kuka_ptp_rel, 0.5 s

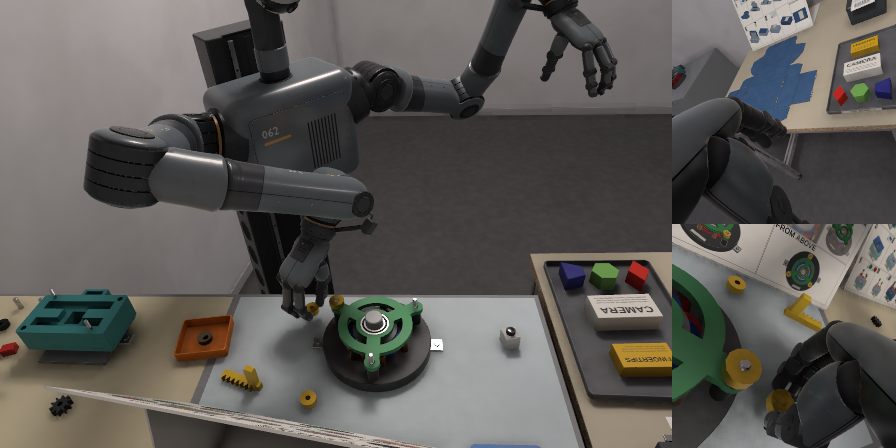R joints 105 54 -105 127 -94 96 -14, 354 -143 37, 0 1 -100, 25 -97 -1, 19, tips 17 30 123, 25 65 124, 6 65 124, -14 42 57. L joints -1 64 56 123 80 -113 11, 371 504 280, 0 0 -100, -100 0 0, 96, tips 17 13 122, 29 -106 123, 6 -107 125, -18 -107 121. Torso joints 588. Base. Camera 935 -371 663, -72 37 -58, 53 84 -12

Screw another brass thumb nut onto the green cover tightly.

R: PTP_REL {A1 7.95, A2 9.34, A3 3.38, A4 3.52, A5 -1.15, A6 -0.22, A7 -21.27}
R: GRIP(3.5)
R: SET_thumb({thumb_x 0.6, thumb_y 5.4, thumb_z -2.2})
R: SET_index({index_x 0.0, index_y -1.7, index_z -0.1})
R: SET_middle({middle_x 0.0, middle_y -0.9, middle_z -0.8})
L: PTP_REL {A1 0.04, A2 0.08, A3 -0.12, A4 -0.07, A5 -0.01, A6 0.06, A7 0.02}
